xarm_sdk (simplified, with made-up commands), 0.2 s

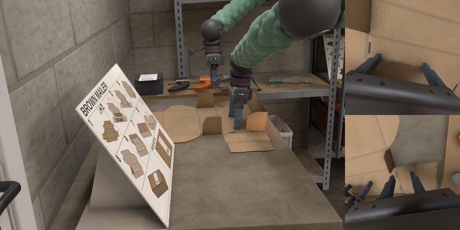R 709 -261 84, 0 11 -99, 0 -99 -11, 40. L 663 -34 16, 15 0 -99, 0 -100 0, 110. Base. Camera 837 1195 463, 3 -95 -32, -100 -1 -6
right.set_servo_cartesian([708.8, -260.8, 84.4, -173.7, -0.1, -0.1])
right.set_gripper_position(311)
left.set_servo_cartesian([663.2, -33.6, 16.0, 180.0, -8.3, 0.2])
left.set_gripper_position(848)
base.move(0.0, 0.0, 0.0)

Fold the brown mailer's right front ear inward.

right.set_servo_cartesian([653.6, -268.3, 93.2, -179.8, 0.0, 0.0])
right.set_gripper_position(2)
left.set_servo_cartesian([663.1, -33.6, 6.2, 179.8, -7.9, 0.2])
